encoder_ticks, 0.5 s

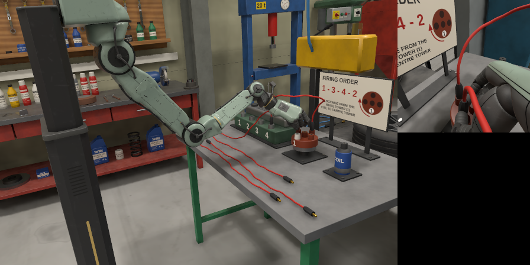R joints 0 32 84 -31 -76 87, 823 -94 133, 58 11 -81, 20 -98 2, 4, tips 24 38 129, 24 70 131, 8 54 75, -13 52 67. Torso joints 602. Base. Camera -150 -1023 575, 42 85 -32, 88 -47 -8
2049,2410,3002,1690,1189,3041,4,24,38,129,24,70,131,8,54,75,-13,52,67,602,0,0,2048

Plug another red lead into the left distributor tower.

2040,2432,2984,1668,1150,3010,0,25,56,120,28,53,121,8,55,73,-13,53,65,602,0,0,2048
